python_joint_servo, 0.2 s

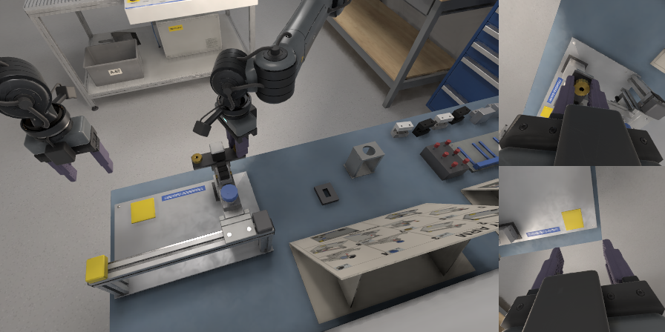R joints -19 46 -10 120 -84 -52 113, 226 -318 1046, 0 0 -100, 0 -100 0, 63. L joints -4 7 -43 97 -70 -88 -139, 217 4 993, 0 0 -100, 95 31 0, 25. Torso joints 738. Base. Camera 625 -77 1500, -56 15 -82, 28 96 -2
right.servo_j([-0.335, 0.811, -0.178, 2.087, -1.458, -0.908, 1.965])
right.gripper.move(0.063)
left.servo_j([-0.067, 0.123, -0.744, 1.689, -1.225, -1.527, -2.424])
left.gripper.move(0.025)
torso.move(0.738)
base.move(0.000, 0.000, 0.000)

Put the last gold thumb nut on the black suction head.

right.servo_j([-0.334, 0.810, -0.178, 2.087, -1.459, -0.908, 1.966])
right.gripper.move(0.064)
left.servo_j([-0.054, 0.119, -0.744, 1.678, -1.282, -1.522, -2.639])
left.gripper.move(0.017)
